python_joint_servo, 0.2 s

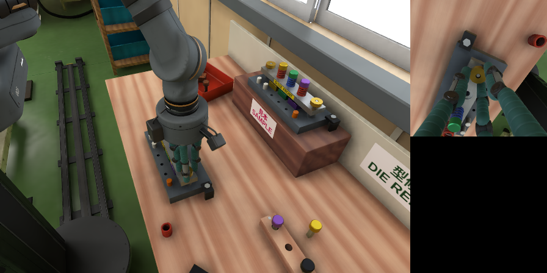R joints -40 88 55 95 -9 35 145, 450 -200 82, 0 0 -100, -38 -93 0, 27. Torso joints 865. Base. Camera 336 -571 580, 28 65 -70, 92 -39 1
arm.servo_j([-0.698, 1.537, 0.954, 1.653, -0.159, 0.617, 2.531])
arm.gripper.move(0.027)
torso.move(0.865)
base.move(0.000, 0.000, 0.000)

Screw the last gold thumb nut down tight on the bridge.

arm.servo_j([-0.695, 1.534, 0.954, 1.655, -0.158, 0.616, 2.495])
arm.gripper.move(0.038)
